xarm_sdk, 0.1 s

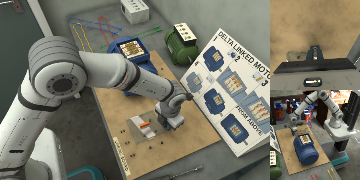R 612 3 24, 1 0 -100, 24 -97 0, 10. Base. Camera 374 -309 754, 21 59 -78, 92 -39 -5
arm.set_servo_cartesian([611.6, 3.2, 24.1, -179.9, -0.4, 14.2])
arm.set_gripper_position(76)
base.move(0.0, 0.0, 0.0)

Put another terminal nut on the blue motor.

arm.set_servo_cartesian([611.8, 3.2, 27.8, -179.9, -0.4, 14.2])
arm.set_gripper_position(0)
base.move(-0.1, 0.0, 0.0)
